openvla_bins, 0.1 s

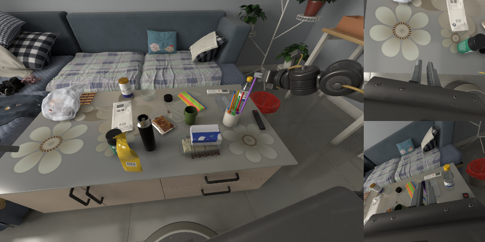R 342 -205 641, -20 -38 90, 97 2 23, 8. L -578 94 486, 3 25 97, 100 4 -4, 14. Base. Camera 1098, 0 -70 -71

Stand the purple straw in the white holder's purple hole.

122 130 128 142 125 113 21 128 128 128 128 128 128 32 128 128 128
